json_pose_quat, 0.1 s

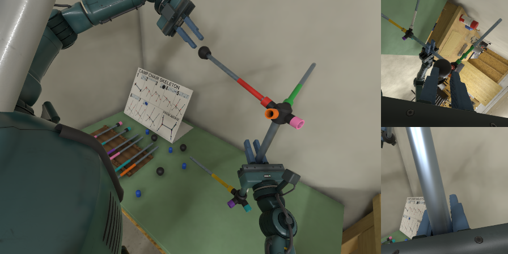R 535 -45 326, 59 77 25, 80 -60 -1, 18. L 526 218 554, 17 -82 -54, 38 -45 81, 20. Base. Camera 121 -186 677, 57 55 -61, 74 -67 8
{"right": {"position": [0.535, -0.045, 0.326], "rotation": [0.355, -0.551, -0.269, -0.705], "gripper": 0.018}, "left": {"position": [0.526, 0.218, 0.554], "rotation": [0.478, 0.852, 0.211, -0.020], "gripper": 0.020}, "base": [0.000, 0.000, 0.000]}

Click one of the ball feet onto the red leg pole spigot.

{"right": {"position": [0.534, -0.045, 0.327], "rotation": [0.355, -0.551, -0.269, -0.706], "gripper": 0.000}, "left": {"position": [0.525, 0.216, 0.553], "rotation": [0.471, 0.857, 0.206, -0.033]}}
